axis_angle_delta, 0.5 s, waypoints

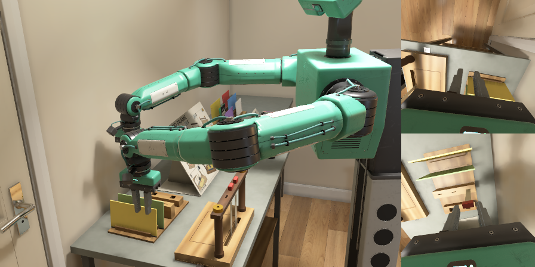R 730 -32 209, 0 0 -100, 93 -35 0, 37. L 655 243 178, 0 0 -100, 94 -33 0, 24. Base. Camera 424 1290 802, 5 -94 -35, -100 -4 -3

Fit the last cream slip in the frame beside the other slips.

right position: 0.0 0.1 -1.7; rotation: -1.00 0.01 0.00 1.2
left position: 0.0 0.0 0.0; rotation: -0.27 0.07 -0.96 0.1
base: 0.0 0.0 0.0
